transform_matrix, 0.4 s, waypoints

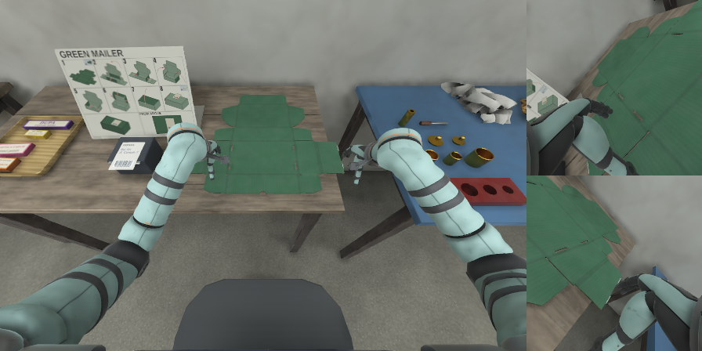R 498 -272 851, -7 0 -100, 100 0 -7, 81, tips 13 -19 99, 18 95 102, 3 95 103. L 524 155 841, -7 0 -100, -100 0 7, 81, tips 13 19 99, 18 -93 102, 3 -95 103. Base. Head 0 48. Camera 146 -1 1340, 55 0 -83, 0 -100 0
right matrix: 0.003 0.998 -0.068 0.498 1.000 -0.003 0.001 -0.272 0.000 -0.068 -0.998 0.851; gripper: 0.081; thumb: 0.013 -0.019 0.099; index: 0.018 0.095 0.102; middle: 0.003 0.095 0.103
left matrix: -0.005 -0.997 -0.072 0.524 -1.000 0.005 0.003 0.155 -0.003 0.072 -0.997 0.841; gripper: 0.081; thumb: 0.013 0.019 0.099; index: 0.018 -0.093 0.102; middle: 0.003 -0.095 0.103
base: 0.000 0.000 0.000
head: 0.000 0.837

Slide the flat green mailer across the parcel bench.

right matrix: 0.003 0.993 -0.120 0.582 1.000 -0.003 0.001 -0.245 0.001 -0.120 -0.993 0.849; thumb: 0.013 -0.010 0.103; index: 0.018 0.083 0.105; middle: 0.003 0.082 0.105
left matrix: -0.006 -0.992 -0.125 0.595 -1.000 0.006 -0.001 0.196 0.002 0.125 -0.992 0.844; gripper: 0.078; thumb: 0.013 0.009 0.104; index: 0.018 -0.080 0.105; middle: 0.003 -0.082 0.105
